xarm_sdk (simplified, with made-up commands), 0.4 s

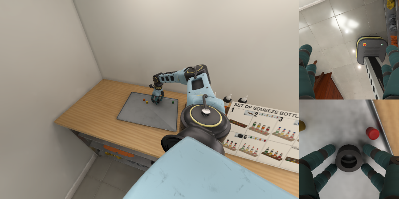R 400 -600 22, 0 0 -100, -14 -99 0, 42, tips 19 -29 131, 19 29 131, -19 29 131, -19 -29 131. L 455 342 265, 0 0 -100, 0 -100 0, 112, tips 19 66 131, 19 -66 131, -19 -66 131, -19 66 131. Base. Head -54 44. Camera 101 -68 626, 41 -58 -70, -81 -58 0
right.set_servo_cartesian([399.9, -600.5, 21.9, 179.9, 0.1, -7.8])
right.set_gripper_position(318)
right.move_thumb(18.7, -28.9, 131.1)
right.move_index(18.6, 29.1, 131.1)
right.move_middle(-18.6, 28.8, 131.1)
right.move_ring(-18.6, -28.8, 131.2)
left.set_servo_cartesian([454.7, 341.6, 264.8, 179.9, 0.1, 0.0])
left.set_gripper_position(850)
left.move_thumb(18.6, 66.1, 131.0)
left.move_index(18.6, -66.1, 131.0)
left.move_middle(-18.6, -66.1, 131.0)
left.move_ring(-18.6, 66.1, 131.0)
base.move(0.0, 0.0, 0.0)
head.move(-54.5, 44.2)

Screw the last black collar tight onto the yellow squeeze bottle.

right.set_servo_cartesian([400.0, -600.5, 21.8, 179.8, 0.1, -7.8])
right.set_gripper_position(241)
right.move_thumb(18.7, -23.9, 131.1)
right.move_index(18.6, 24.1, 131.1)
right.move_middle(-18.6, 23.8, 131.1)
right.move_ring(-18.6, -23.8, 131.2)
left.set_servo_cartesian([454.4, 341.5, 264.7, 179.9, 0.2, 0.0])
base.move(0.0, 0.1, 0.0)
head.move(-54.3, 44.3)
